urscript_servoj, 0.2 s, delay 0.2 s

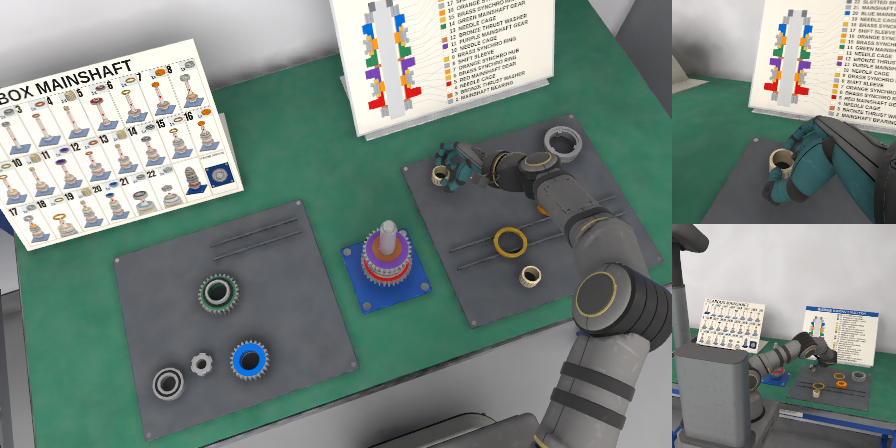R joints 49 68 32 68 38 34 -47, 621 -142 17, 11 64 -76, 99 -17 0, 18, tips 14 18 90, 14 59 91, 5 37 61. Torso joints 508. Base. Camera 151 165 983, 41 -9 -91, -31 -95 -5
servoj([0.8547, 1.1846, 0.5498, 1.1921, 0.6595, 0.5924, -0.8165])
rq_move(199)
set_thumb([0.014, 0.018, 0.090])
set_index([0.014, 0.059, 0.091])
set_middle([0.005, 0.037, 0.061])
set_torso([0.508])
set_base([0.000, 0.000, 0.0000])

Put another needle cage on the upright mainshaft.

rq_move(249)
set_thumb([0.014, 0.022, 0.089])
set_index([0.015, 0.054, 0.090])
set_middle([0.005, 0.037, 0.055])
